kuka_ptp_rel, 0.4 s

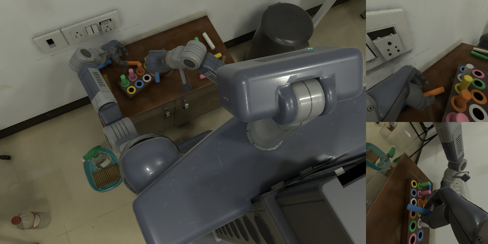R joints 0 23 -37 97 17 -71 -39, 483 43 512, 40 -11 -91, 31 95 2, 5, tips 15 32 125, 15 61 126, 7 45 64, -10 42 57, -22 41 51. L joints 12 42 -10 46 51 -70 -29, 616 124 442, -21 -46 -86, -91 42 0, 17, tips 15 -25 124, 15 -70 126, 7 -44 74, -10 -41 66, -22 -39 59. Torso joints 222. Base. Camera -32 219 1479, 28 -17 -95, -43 -90 4

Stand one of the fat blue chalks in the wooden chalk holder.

R: PTP_REL {A1 14.66, A2 -1.90, A3 -0.22, A4 -3.78, A5 25.26, A6 7.17, A7 -49.70}
R: GRIP(0.0)
L: GRIP(17.1)
